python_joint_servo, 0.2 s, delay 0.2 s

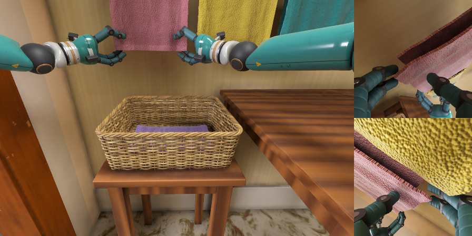R joints 87 36 -58 54 -143 -16 -5, 802 -10 956, 73 68 12, 47 -37 -80, 44, tips 0 -30 145, 12 31 146, -12 31 146. L joints 83 56 -67 58 -141 -32 8, 789 189 957, 74 -66 14, -47 -35 81, 45, tips 0 30 145, 12 -31 146, -12 -31 146. Torso joints 396. Base. Head 0 24. Camera 190 0 956, 91 0 -41, 0 -100 0
right.servo_j([1.512, 0.622, -1.007, 0.950, -2.496, -0.282, -0.079])
right.gripper.move(0.044)
right.move_thumb(0.000, -0.030, 0.145)
right.move_index(0.012, 0.031, 0.146)
right.move_middle(-0.012, 0.031, 0.146)
left.servo_j([1.455, 0.973, -1.161, 1.010, -2.460, -0.556, 0.133])
left.gripper.move(0.045)
left.move_thumb(0.000, 0.030, 0.145)
left.move_index(0.012, -0.031, 0.146)
left.move_middle(-0.012, -0.031, 0.146)
torso.move(0.396)
base.move(0.000, 0.000, 0.000)
head.move(0.002, 0.419)

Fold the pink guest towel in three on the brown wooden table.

right.servo_j([1.528, 0.634, -1.042, 0.957, -2.422, -0.287, -0.123])
right.gripper.move(0.045)
right.move_thumb(0.000, -0.032, 0.145)
right.move_index(0.012, 0.030, 0.146)
right.move_middle(-0.012, 0.030, 0.146)
left.servo_j([1.462, 0.982, -1.166, 1.022, -2.459, -0.545, 0.144])
left.move_thumb(0.000, 0.031, 0.145)
left.move_index(0.012, -0.031, 0.147)
left.move_middle(-0.012, -0.031, 0.147)
